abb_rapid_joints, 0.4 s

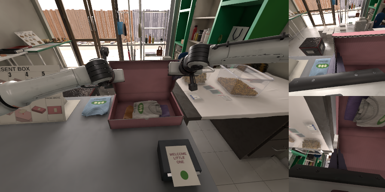R joints 125 38 -125 100 64 -55 -99, 661 -231 994, 76 -9 -64, 13 99 2, 2. L joints 91 27 -84 97 -143 81 78, 670 107 988, 83 7 -55, 10 -100 3, 2. Torso joints 265. Base. Head -6 36. Camera 157 -9 1250, 80 -8 -59, -10 -99 0
T_ROB_R: MoveAbsJ [125.4,38.3,-125.0,100.2,64.3,-55.5,-99.1], vmax, fine, tool0;
T_ROB_R: g_MoveTo 2.5;
T_ROB_L: MoveAbsJ [90.8,27.1,-83.8,97.3,-143.3,80.9,78.1], vmax, fine, tool0;
T_ROB_L: g_MoveTo 2.4;
Set_torso [265.4];
Set_base [0.0,0.0,0.0];
Set_head [-6.0,36.1];

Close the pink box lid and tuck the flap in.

T_ROB_R: MoveAbsJ [123.1,39.8,-123.2,108.3,51.4,-62.7,-84.7], vmax, fine, tool0;
T_ROB_R: g_MoveTo 3.6;
T_ROB_L: MoveAbsJ [88.7,27.3,-86.2,102.9,-152.8,84.9,87.5], vmax, fine, tool0;
T_ROB_L: g_MoveTo 3.2;
Set_torso [263.7];
Set_base [-0.1,0.0,0.0];
